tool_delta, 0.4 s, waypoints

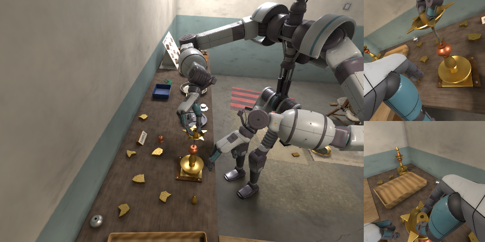R 76 573 676, 31 82 -48, -84 0 -54, 9, tips 23 37 153, 25 77 155, 9 56 79. L 213 697 615, 0 100 0, 90 0 43, 119, tips 22 14 152, 30 -130 154, 6 -130 154. Base. Camera 839, 2 61 79, 100 -4 0

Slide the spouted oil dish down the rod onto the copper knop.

R495499507498500507491t503521494i502479493m500500500 L500500500 B500500500
